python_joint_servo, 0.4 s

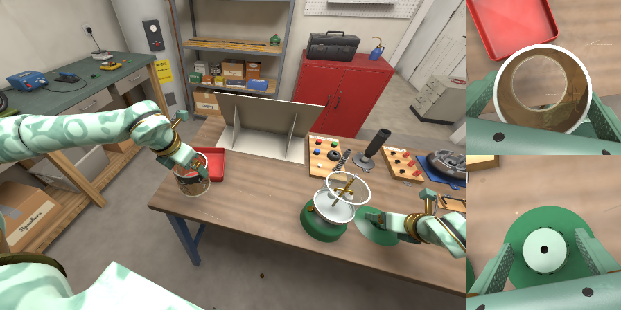R joints 68 58 -95 95 -147 42 38, 544 -319 903, 57 12 -81, 20 -98 0, 76. L joints 69 72 -72 132 -142 90 21, 409 281 1051, 36 -8 -93, -23 -97 0, 103. Torso joints 411. Base. Head 21 45. Camera 119 30 1452, 66 26 -70, 37 -93 0
right.servo_j([1.181, 1.011, -1.657, 1.651, -2.574, 0.737, 0.663])
right.gripper.move(0.076)
left.servo_j([1.201, 1.257, -1.260, 2.306, -2.484, 1.571, 0.361])
left.gripper.move(0.103)
torso.move(0.411)
base.move(0.000, 0.000, 0.000)
head.move(0.374, 0.777)

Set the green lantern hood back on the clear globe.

right.servo_j([1.174, 1.006, -1.654, 1.645, -2.580, 0.736, 0.667])
left.servo_j([1.202, 1.258, -1.259, 2.308, -2.484, 1.572, 0.361])
left.gripper.move(0.094)
